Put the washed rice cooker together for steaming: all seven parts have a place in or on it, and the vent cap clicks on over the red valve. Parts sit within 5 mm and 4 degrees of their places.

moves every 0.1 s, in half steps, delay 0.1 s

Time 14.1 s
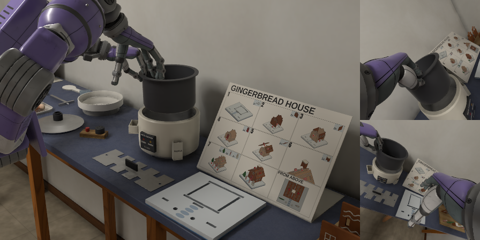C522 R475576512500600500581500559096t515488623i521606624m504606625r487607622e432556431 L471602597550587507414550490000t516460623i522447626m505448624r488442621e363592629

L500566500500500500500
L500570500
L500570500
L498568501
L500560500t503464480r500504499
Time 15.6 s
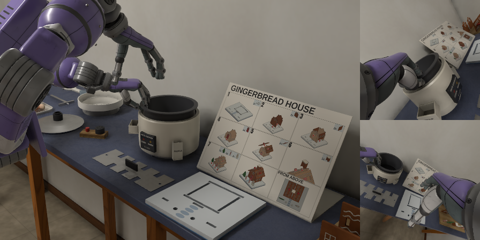C522 R475576512500600500581500559096t515488623i521606624m504606625r487607622e432556431 L471628597548587507413548490000t516461624i522447626m504448625r488443621e362605631

L500494500t500501500i499499500m501499500r500499500
L499494498t500501499i500499499m500498499r500498499
L499494498t500501499i500498499m500498499r500498500
Lt500504500i500493500m500494500r500494500
L500496500t499511500i500487500m500489501r500489500
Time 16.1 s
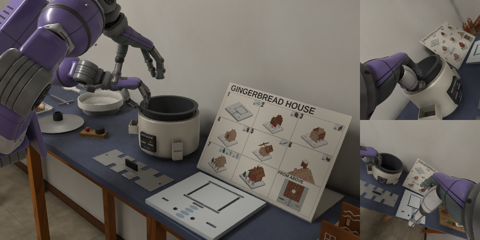C522 R475576512500600500581500559096t515488623i521606624m504606625r487607622e432556431 L471627597549587507413549490005t516465624i522444625m505445624r487440621e363604631

Lt499518500i499485500m499484501r500489500
Lt499517500r500490500
Lt499506500r500496500
Lt500499500
L500498500t500496500
L500484500t500497500
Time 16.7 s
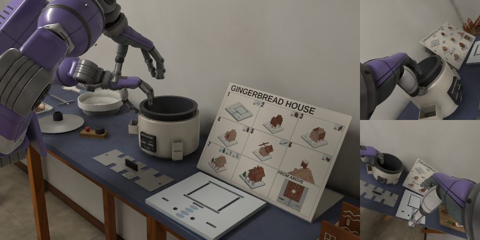C522 R475576512500600500581500559096t515488623i521606624m504606625r487607622e432556431 L471626597549587507413549490039t515482624i521428625m504428625r487427621e363604631

L499468503t500497500i500503500m500503500r500502500
L492462511500494500500t500496500i500504500m500504500r500504500
L483468523500488500500t500496500
L465486544498478501500t500492499i500505499m500502499
L451504565497468504500t500500501i500501500m499500500e452496512
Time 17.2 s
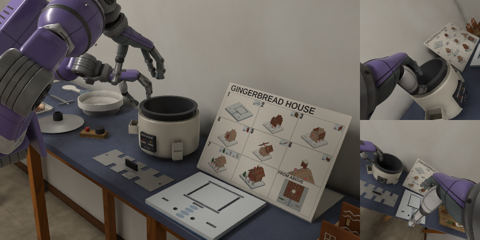C522 R475576512500600500581500559096t515488623i521606624m504606625r487607622e432556431 L470620599548587508414549486030t515476624i521431625m504431625r487430621e361601631

L444518578497464504500t500497500i500503500m500501500
L441522581497462504500t500502501i500498501m500499501
L440528579497462504500
L442526579497462504500i500498500
L443528580497460504500e457508505
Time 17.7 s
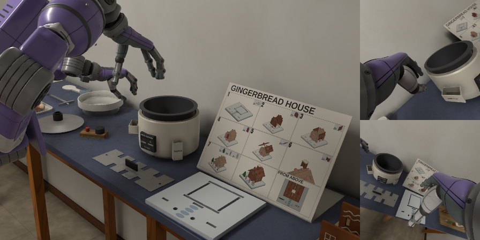C522 R475576512500600500581500559096t515488623i521606624m504606625r487607622e432555431 L455623617542589520421546460027t515474625i521432626m504432626r487431621e349603634

L444530578497462504500e456502503
L442530579497462504500
L442528579497462504500
L442534579497462504500
L443532580497460504500
